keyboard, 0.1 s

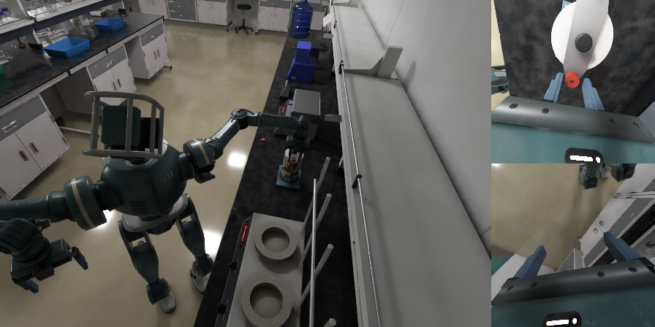R -484 727 296, 0 100 0, 84 0 54, 110. L 283 856 957, 0 100 0, 98 0 -19, 37. Base. Camera 1070, 3 69 73, 100 -4 0

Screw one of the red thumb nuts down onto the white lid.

L> q12
